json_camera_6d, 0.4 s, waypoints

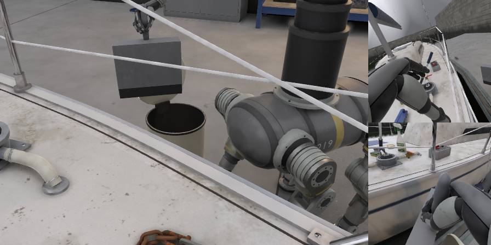R -139 -331 1241, 7 99 -12, -99 6 -8, 2, tips 14 32 103, 17 42 104, 5 51 104, -10 54 100, -24 46 91. L 75 -256 501, -18 45 88, 91 42 -3, 81, tips 13 10 103, 18 -89 104, 3 -89 105, -11 -90 102, -24 -88 86. Camera 527, 0 -85 -52
{"right": {"position": [-0.139, -0.331, 1.241], "rotation": [0.073, -0.123, -0.990, -0.995, 0.061, -0.081], "gripper": 0.002, "thumb": [0.014, 0.032, 0.103], "index": [0.017, 0.042, 0.104], "middle": [0.005, 0.051, 0.104], "ring": [-0.010, 0.054, 0.100], "little": [-0.024, 0.046, 0.091]}, "left": {"position": [0.075, -0.256, 0.501], "rotation": [0.379, -0.790, 0.481, 0.907, 0.420, -0.025], "gripper": 0.081, "thumb": [0.013, 0.010, 0.103], "index": [0.018, -0.089, 0.104], "middle": [0.003, -0.089, 0.105], "ring": [-0.011, -0.090, 0.102], "little": [-0.024, -0.088, 0.086]}}

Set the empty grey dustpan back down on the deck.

{"right": {"position": [-0.113, -0.324, 1.204], "rotation": [0.290, 0.041, -0.956, -0.945, 0.169, -0.280], "gripper": 0.000, "thumb": [0.012, 0.050, 0.095], "index": [0.017, 0.037, 0.101], "middle": [0.004, 0.041, 0.098], "ring": [-0.010, 0.049, 0.099], "little": [-0.014, 0.046, 0.090]}, "left": {"position": [0.075, -0.256, 0.501], "rotation": [0.379, -0.790, 0.481, 0.907, 0.420, -0.025], "gripper": 0.081, "thumb": [0.013, 0.010, 0.103], "index": [0.018, -0.089, 0.104], "middle": [0.003, -0.089, 0.105], "ring": [-0.011, -0.090, 0.102], "little": [-0.024, -0.088, 0.086]}}
